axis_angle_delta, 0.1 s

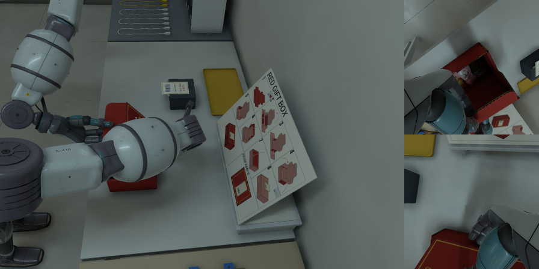R 755 -47 106, -74 49 -46, 52 -2 -85, 60, tips 21 18 153, 29 97 154, 6 99 154. L 609 -49 201, 99 -3 12, -12 0 99, 0, tips 20 -47 152, 25 -65 153, 6 -66 154. Base. Camera 768 -699 953, 14 62 -77, 99 -13 8

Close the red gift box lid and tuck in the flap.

right position: -0.1 0.1 -0.1; rotation: -0.09 0.94 -0.32 0.4; gripper: 6.0; thumb: 0.0 0.0 0.0; index: 0.0 0.0 0.0; middle: 0.1 -0.1 0.0
left position: 0.5 0.1 -1.9; rotation: 0.03 -1.00 0.00 6.1; thumb: 0.5 -2.9 -1.2; index: 0.3 1.7 -0.8; middle: 0.1 1.0 -0.5
base: 0.0 0.0 0.0
